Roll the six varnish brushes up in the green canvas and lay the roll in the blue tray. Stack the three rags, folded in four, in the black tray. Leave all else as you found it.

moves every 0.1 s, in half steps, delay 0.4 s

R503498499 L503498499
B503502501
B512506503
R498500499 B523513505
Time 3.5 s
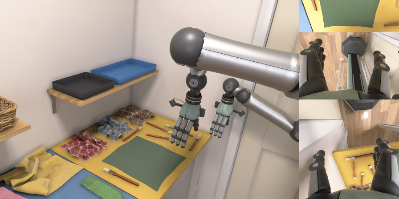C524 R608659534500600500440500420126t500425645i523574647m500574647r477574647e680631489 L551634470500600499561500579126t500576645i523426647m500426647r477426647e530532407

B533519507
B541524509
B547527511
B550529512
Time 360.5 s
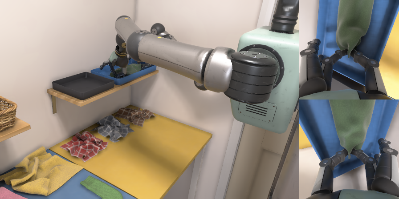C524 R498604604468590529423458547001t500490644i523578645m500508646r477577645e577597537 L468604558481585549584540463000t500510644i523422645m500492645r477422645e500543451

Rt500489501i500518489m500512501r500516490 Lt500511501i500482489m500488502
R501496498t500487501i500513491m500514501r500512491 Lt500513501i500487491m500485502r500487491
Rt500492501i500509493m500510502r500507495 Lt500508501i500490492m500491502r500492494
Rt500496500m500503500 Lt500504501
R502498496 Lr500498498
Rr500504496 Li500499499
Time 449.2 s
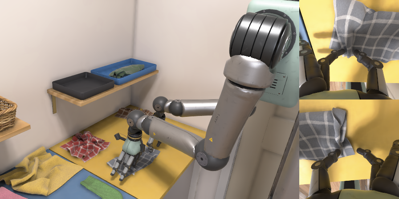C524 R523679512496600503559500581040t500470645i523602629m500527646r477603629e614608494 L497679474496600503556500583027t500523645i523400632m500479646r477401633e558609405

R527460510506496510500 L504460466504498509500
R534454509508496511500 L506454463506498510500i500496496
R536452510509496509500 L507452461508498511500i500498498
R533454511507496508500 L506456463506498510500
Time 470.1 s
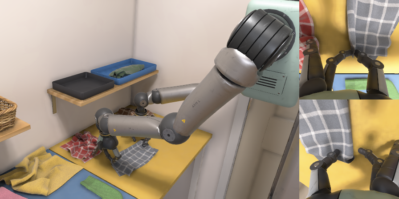C524 R503683525501600500424501565047t500467645i523603629m500531647r477600631e586595512 L473680484511598515581500441000t500521644i523413641m500503644r477412641e531598421

Rm500495500
Rt500504500m500495500
Rt500504500m500495500
Rt500504500m500495500
Rt500504500m500495500
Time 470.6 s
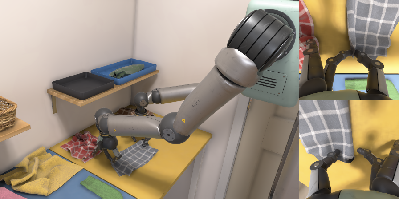C524 R503683525501600499424501565041t500468645i523603629m500527647r477600632e586595512 L473680484511598515581500441000t500521644i523413641m500503644r477412641e531598421

Rt500504500m500495500
Rt500504500m500495500
Rt500504500m500495500
Rt500504500m500495500
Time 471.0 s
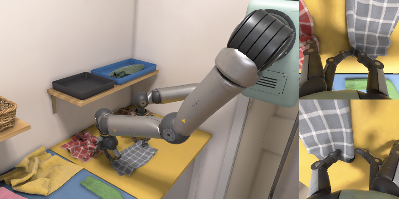C524 R503683525501600499424501565034t500470645i523603629m500522647r477600632e586595512 L473680484511598515581500441000t500521644i523413641m500503644r477412641e531598421

Rt500504500m500495500
Rt500504501m500495500
Rm500494500
Rt500504500m500494500
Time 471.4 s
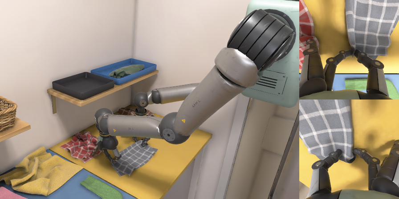C524 R503683525501600499424501565026t500473645i523603629m500516647r477600632e586595512 L473680484511598515581500441000t500521644i523413641m500503644r477412641e531598421

Rt500505500m500494500
Rt500501500m500494500
Rm500494500
Rm500494500
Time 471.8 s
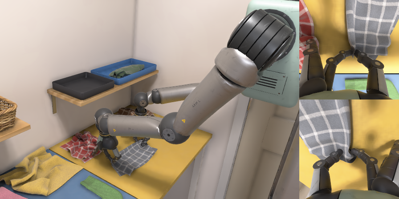C524 R503683525501600499424501565018t500475645i523603629m500511647r477600632e586595512 L473680484511598515581500441000t500521644i523413641m500503644r477412641e531598421

Rt500506499i500499501m500493497
Rt500515496i500495504m500482490r500500499
Rt500522492i500494505m500473482r500497503
Rt500521491i500494505m500475482r500494505
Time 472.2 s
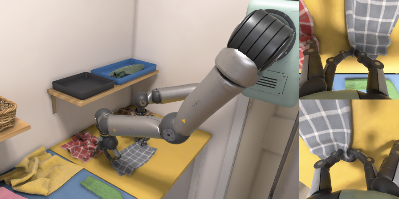C524 R503683525501600499424501565011t500476645i523603629m500504647r477600632e586595512 L473680484511598515581500441000t500521644i523413641m500503644r477412641e531598421

Ri500494505r500494504
Rt500520492i500494505r500494504
Ri500493505r500495503
Ri500493504r500493504
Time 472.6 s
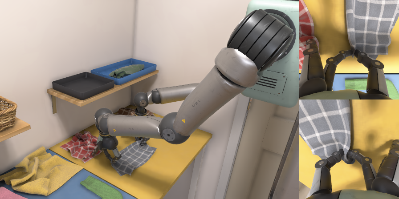C524 R503683525501600499424501565000t500481644i523598633m500498644r477597634e586595512 L473680484511598515581500441000t500521644i523413641m500503644r477412641e531598421

Ri500495503r500493504
Ri500494503r500493504
Ri500493504r500494503
Rr500495502
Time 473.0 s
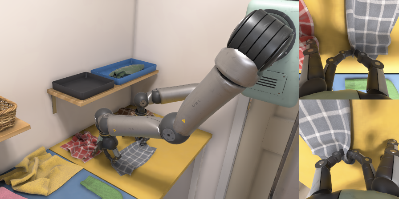C524 R503683525501600500424501565000t500481644i523591638m500498644r477590639e586595512 L473680484511598515581500441000t500521644i523413641m500503644r477412641e531598421

Ri500494503r500496502
Rr500496502
hold
Ri500498501
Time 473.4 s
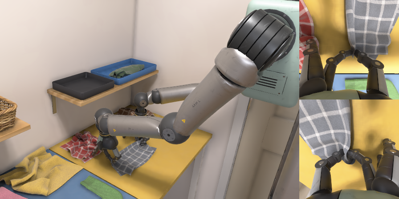C524 R503683525501600500424501565000t500481644i523584642m500498644r477582643e586595512 L473680484511598515581500441000t500521644i523413641m500503644r477412641e531598421

hold
hold
Ri500499500
hold
hold
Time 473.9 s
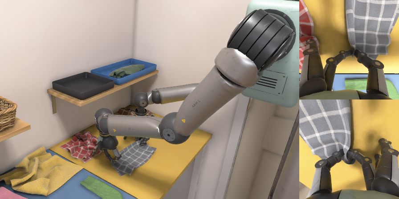C524 R503683525501600500424501565000t500481644i523577645m500498644r477578645e586595512 L473680484511598515581500441000t500521644i523413641m500503644r477412641e531598421

hold
Le511502508
Le522504514
Le522504514
Le518502514
Le517500516
Le512498515
Le509496516
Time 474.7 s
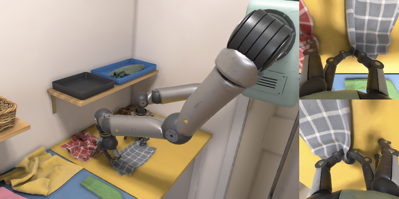C524 R503683525501600500424501565000t500481644i523577645m500498644r477578645e586595512 L473680484511598516581500441000t500521644i523413641m500503644r477412641e535599423

hold
Re498502490
Re501506480
R504502497500498500500e501506476
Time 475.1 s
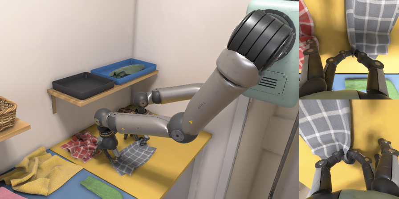C524 R503683525501600500424501565000t500481644i523578645m500498644r477578645e586595512 L473680484512598516581500441000t500521644i523413641m500503644r477412641e539599426

Re499504477
Re498502478 L503498499
hold
R506500497e499502486 L503496499
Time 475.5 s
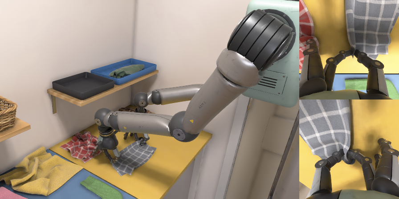C524 R503683525501600499424501565000t500481644i523578645m500498644r477578645e586596509 L473680484511598515581500441000t500521644i523413641m500503644r477412641e539599426

R506496497499500502500e502504488 L504494497
R507486495498500504500 L506490497
R511476497498502504500 L507484495499500502500
R514472496498502504500 L510480494
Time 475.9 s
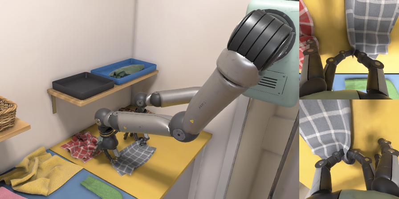C524 R503683525501600500424501564000t500481644i523578645m500498644r477578645e587597504 L473680484511598515581500441000t500521644i523413641m500503644r477412641e539599426

R513468493498500504500 L511478492
R517464489495498504500 L517472489497500501500
R523458487495498504500 L525466484497498501500
R527454483496498503500 L529458479497498501500
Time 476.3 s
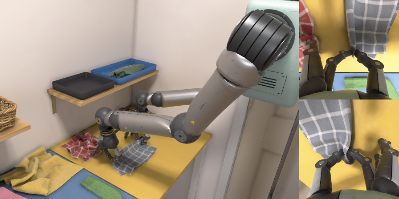C524 R504679525499600498424500565000t500481644i523578645m500498644r477578645e591600502 L474677483511598515581500441000t500521644i523413641m500503644r477412641e542601425

R534450479496498503500 L535452476497498501500
R535450478496498503500 L537450472497496501500
R535450478497496501500 L539450473497496501500
R537454477497496501500 L542454472497498501500
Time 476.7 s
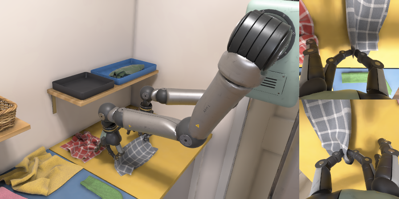C524 R508671522495600495423500564000t500481644i523578645m500498644r477578645e598604498 L478671481510599514581500442000t500521644i523413641m500503644r477412641e548603421

R541460474 L543458471497498501500
R543464471498496499500 L546464468500496500500
R545468470 L550468465
R545472470500496500500 L550472465498498499500e532508465
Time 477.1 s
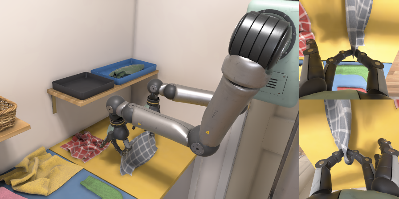C524 R516660517494600493422499562000t500481644i523578645m500498644r477578645e606607492 L486660475508599512583500444000t500521644i523413641m500503644r477412641e557607415

R543474471 L545474470498496499500e526506464
R532480478 L535480478
R521486486 L524486485
R510494494499498497500 L511494492
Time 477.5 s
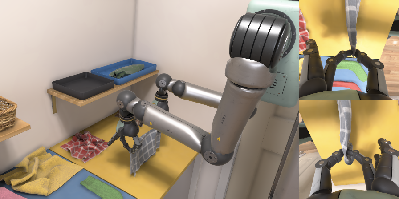C524 R525653511493599492420500560000t500481644i523578645m500498644r477578645e615609487 L496653468507599512584501445000t500521644i523413641m500503644r477412641e566609408

L504498497
R500498500500500500500
hold
hold
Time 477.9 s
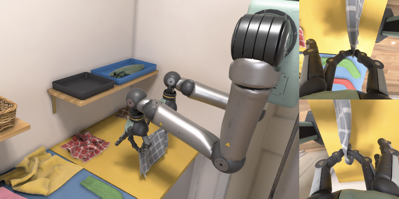C524 R531649507493599492420500560000t500481644i523578645m500498644r477578645e619609486 L503649464507599512585500447000t500521644i523413641m500503644r477412641e569609404

hold
hold
hold
hold
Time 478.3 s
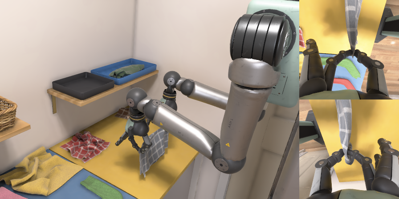C524 R531649507494599492419500559000t500481644i523578645m500498644r477578645e619609486 L503649464507599512585500447000t500521644i523413641m500503644r477412641e569609404

hold
hold
hold
hold
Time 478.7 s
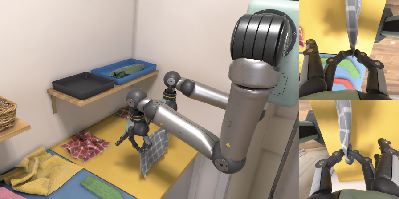C524 R531649507494599492419500559000t500481644i523578645m500498644r477578645e619609486 L503649464507599512585500447000t500521644i523413641m500503644r477412641e569609404

hold
hold
hold
hold
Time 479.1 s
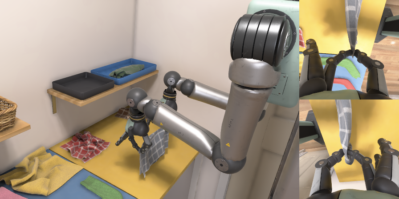C524 R531649507494599492419500559000t500481644i523578645m500498644r477578645e619609486 L503649464507599512585500447000t500521644i523413641m500503644r477412641e569609404

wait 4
R503504499 L503504499
R502510501 L500508500
R495516504 L496516503
R488522510501500503500 L489522508501500503500
R478524516 L476524515
R468524522503500504500 L468524522503500504500
R462524525504500505500 L461524527504498505500
R463524528504502505500 L461524527504498505500
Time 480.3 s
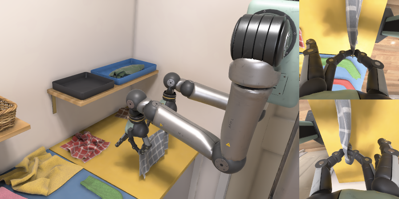C524 R530652508494599492419500559000t500481644i523578645m500498644r477578645e618609486 L502652464507599512585500447000t500521644i523413641m500503644r477412641e569609404

R465524524503502506500 L465522524503500506500
R467524523503500506500 L468524522503500506500
R471526521503500506500 L470528518503498506500
R472528519505500507500 L472528519505498507500
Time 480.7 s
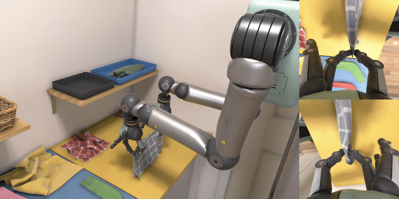C524 R522658513491599494420497559000t500481644i523578645m500498644r477578645e612608490 L494658469505599514585503447000t500521644i523413641m500503644r477412641e564608409

R473530517505502507500 L473528517504498509500
R475530516505502507500 L473530517504498509500
R478528516505500507500 L476530515505500507500
R482530513505500507500 L482528513505500507500
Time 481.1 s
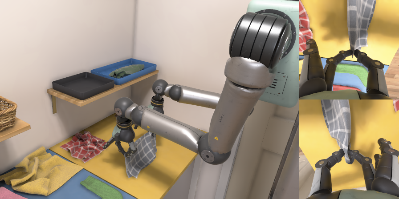C524 R515664518487599496420492560000t500481644i523578645m500498644r477578645e608607493 L486664474501599516585508448000t500521644i523413641m500503644r477412641e559608413

R484528509505500507500 L485528510503498506500
R486526509503502506500 L487528507503498506500
R489526508504502505500 L487526507503500506500
R490524506504500505500 L489522508503500506500
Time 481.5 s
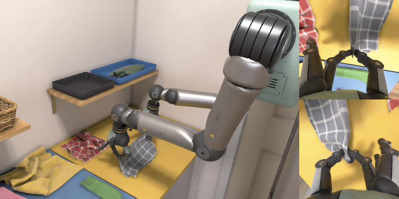C524 R509671522483598500421486560000t500481644i523578645m500498644r477578645e605606497 L480671478495598519585514449000t500520644i523413641m500502644r477412641e557607415

R493516505503500504500 L493516505
R495508504501500503500 L497510501
R499502502501500503500 L500502500502500501500
hold
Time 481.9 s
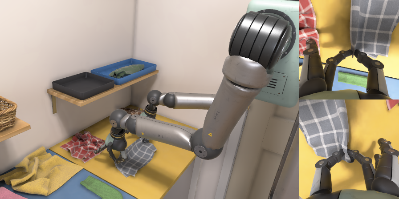C524 R506677524479598503422481560000t500481644i523578645m500498644r477578645e604606498 L477677480491597521584519450000t500520644i523413641m500502644r477412641e555606416

hold
hold
Rm500476484r500500499 Lm500523484
Rt500513495i500507497m500487491r500507497 Lt500489496i500496497m500511492r500496497
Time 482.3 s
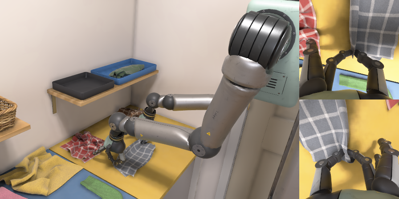C524 R504679525477597504422479560000t500481644i523578645m500498644r477578645e603605499 L476679481490597523584520450000t500520644i523413641m500502644r477412641e555606416

Rt500500499i500514492m500511500r500516491 Lt500503500i500490492m500485501r500492494
Rt500490501i500521487m500528502r500517490 Lt500513501i500490493m500467503r500486489
Rt500488501m500530502r500513491 Lt500516501i500484488m500464503r500486489
Rt500488501i500511492m500524502r500513490 Lm500474502
Rt500494501i500507495m500511501r500509493 Lt500507500i500493494
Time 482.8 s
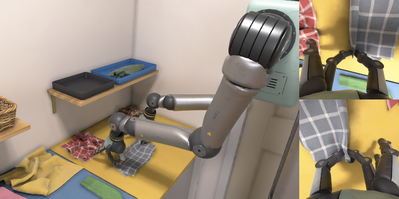C524 R504679525477597504422479560000t500481644i523581644m500499644r477581644e603605499 L476679481490597523584520450001t500520644i523412641m500502644r477412640e555606416

Rm500503500 Li500497497m500497500
hold
Rr500501499
R501498498
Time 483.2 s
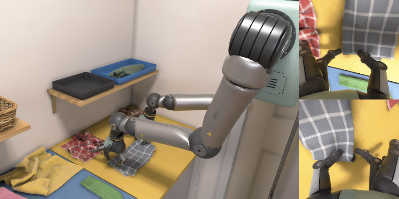C524 R504679525477597504422479560038t500472645i523599632m500527646r477598633e603606499 L476679481490597523584520450047t500533645i523399630m500468647r477399631e555606416

R501496498
L503496499
R503496499 L503494499
R503492499 L503490499
R504486500 L502484496
R504480500 L502478496
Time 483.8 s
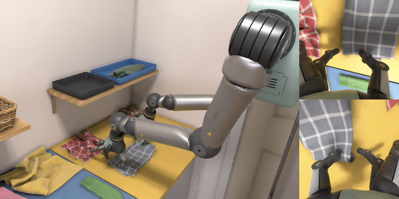C524 R504679525477597504423479560040t500470645i523603629m500528646r477602629e603605499 L476679481490597523584520450050t500535645i523397629m500467647r477397629e555606416

R504476500 L502474496
R506474501 L504474497500498500500
R507476504500506500500 L504476497498492499500
R511478506498512499500 L504476497499484497500
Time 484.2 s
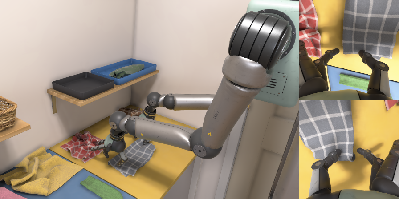C524 R505677525477597504422479560040t500470645i523603629m500528646r477602629e604606498 L476677481490597523584520450050t500535645i523397629m500467647r477397629e555606416

R515480510496518498500 L507480499500476496500
R519480512495524497500 L511482501498472495500
R520482513495530497500 L512484499497468494500
R521484516495532497500 L510484498497468494500
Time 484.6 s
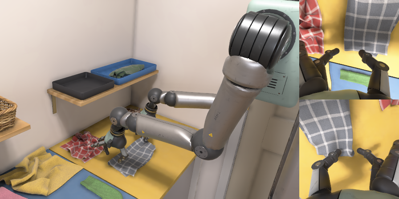C524 R506672525477597504424479562040t500470645i523603629m500528646r477602629e606606498 L477672480489597522586520454050t500535645i523397629m500467647r477397629e556607415

R523484517495532497500 L510484498498466492500
R523484517493532496500 L509484500499466493500
R523484517493532496500 L511484501498466495500
R521484516494532499500 L512484499497468494500
